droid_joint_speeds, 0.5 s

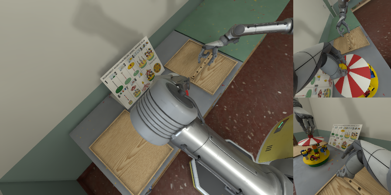R joints 25 75 -37 105 124 -35 -12, 568 -310 175, -15 64 -75, 89 42 18, 29, tips 13 20 134, 17 81 136, 7 47 80, -11 43 71. L joints 121 36 -129 113 135 -3 -18, 573 -5 251, -3 1 -100, -29 96 2, 20, tips 15 -29 134, 25 -63 134, 7 -67 135, -11 -43 68. Torso joints 822. Base. Camera 340 355 1013, 38 -27 -89, -75 -65 -13

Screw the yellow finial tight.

[-0.01, 0.00, 0.01, -0.01, 0.01, -0.01, -0.02, 0.73, 0.000, 0.000, 0.000, 0.000, 0.000, 0.000, 0.000, 0.000, 0.000, 0.000, 0.000, 0.000, -0.85, -0.02, 1.28, -0.79, 0.13, -1.96, -1.86, 0.97, 0.001, -0.017, -0.007, -0.002, 0.011, -0.003, -0.001, 0.010, -0.005, 0.000, -0.003, -0.011, 0.000, 0.000, 0.000, 0.000]
